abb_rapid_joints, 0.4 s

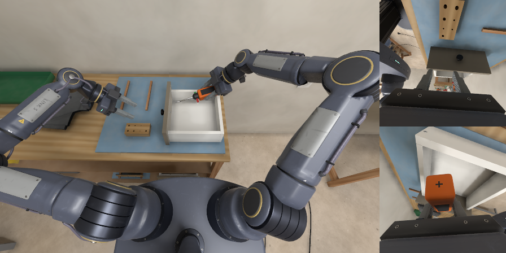R joints 16 45 28 86 -4 48 74, 545 -70 179, 5 60 -80, -92 -28 -27, 42. L joints 73 60 87 100 142 -74 -71, 430 238 202, -1 -69 -72, 100 0 -1, 50. Torso joints 568. Base. Head 0 60. Camera 40 1 745, 50 0 -87, 0 -100 0
T_ROB_R: MoveAbsJ [15.7,45.0,27.6,86.4,-3.5,47.5,73.6], vmax, fine, tool0;
T_ROB_R: g_MoveTo 41.7;
T_ROB_L: MoveAbsJ [73.0,59.9,86.5,99.5,141.9,-73.9,-71.2], vmax, fine, tool0;
T_ROB_L: g_MoveTo 50.4;
Set_torso [567.8];
Set_base [0.0,0.0,0.0];
Set_head [0.1,59.9];

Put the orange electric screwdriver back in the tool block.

T_ROB_R: MoveAbsJ [16.1,46.1,30.7,80.7,-11.4,50.2,62.1], vmax, fine, tool0;
T_ROB_R: g_MoveTo 31.7;
T_ROB_L: MoveAbsJ [86.0,54.1,98.1,101.9,149.5,-82.9,-73.4], vmax, fine, tool0;
Set_torso [569.3];
Set_base [0.0,-0.2,0.0];
